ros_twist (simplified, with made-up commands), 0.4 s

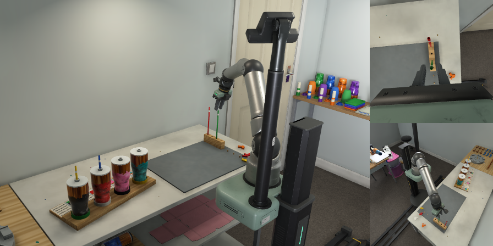R 637 -338 261, 28 0 -96, -1 -100 0, 26. Base. Camera -760 1164 986, 69 -61 -38, -66 -76 2

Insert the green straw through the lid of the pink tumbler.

twist: {linear: {x: -0.001, y: 0.001, z: -0.072}, angular: {x: 0.00, y: 0.00, z: 0.00}}
gripper: {position: 0.026}
cmd_vel: {linear: {x: 0.000, y: -0.001}, angular: {z: 0.000}}
